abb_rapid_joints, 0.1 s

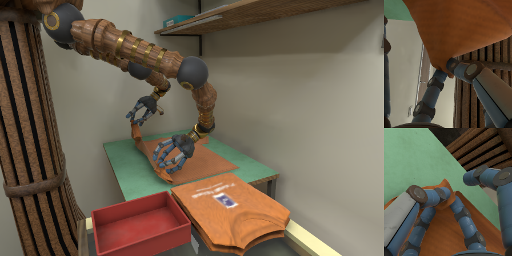R joints 36 71 -128 82 119 -90 -49, 396 -203 911, -85 0 -53, -2 100 3, 2, tips 0 -8 178, 45 0 179, 0 14 180, -45 0 179. L joints -54 72 113 108 -104 -98 81, 385 254 1019, -72 0 -70, 53 -65 -55, 0, tips 0 8 181, 124 0 174, 1 -11 183, -115 0 177. Torso joints 521. Base. Camera 88 -1196 1377, 41 87 -28, 90 -43 -3
T_ROB_R: MoveAbsJ [35.6,71.2,-127.9,82.5,118.8,-89.9,-49.1], vmax, fine, tool0;
T_ROB_R: g_MoveTo 2.4;
T_ROB_R: Set_thumb [0.0,-8.1,177.8];
T_ROB_R: Set_index [44.8,0.0,179.0];
T_ROB_R: Set_middle [0.0,13.9,179.5];
T_ROB_R: Set_ring [-45.0,0.0,178.7];
T_ROB_L: MoveAbsJ [-53.5,71.6,113.2,107.6,-104.1,-98.4,80.8], vmax, fine, tool0;
T_ROB_L: g_MoveTo 0.0;
T_ROB_L: Set_thumb [0.0,8.2,181.0];
T_ROB_L: Set_index [123.8,0.0,174.3];
T_ROB_L: Set_middle [1.3,-11.4,182.7];
T_ROB_L: Set_ring [-115.1,0.0,177.2];
Set_torso [521.4];
Set_base [0.0,0.0,0.0];

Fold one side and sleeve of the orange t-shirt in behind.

T_ROB_R: MoveAbsJ [35.5,71.1,-127.9,82.2,118.8,-90.0,-49.3], vmax, fine, tool0;
T_ROB_R: g_MoveTo 0.0;
T_ROB_R: Set_thumb [0.0,-2.7,174.2];
T_ROB_R: Set_index [45.3,0.0,178.7];
T_ROB_R: Set_middle [0.3,5.8,175.1];
T_ROB_R: Set_ring [-45.1,0.0,178.7];
T_ROB_L: MoveAbsJ [-53.3,71.5,113.1,107.2,-104.0,-98.4,81.1], vmax, fine, tool0;
T_ROB_L: g_MoveTo 0.6;
T_ROB_L: Set_thumb [0.0,-12.2,168.8];
T_ROB_L: Set_index [128.9,0.0,170.4];
T_ROB_L: Set_middle [-0.1,19.5,163.1];
T_ROB_L: Set_ring [-114.9,0.0,177.3];
Set_base [0.1,0.2,0.0];
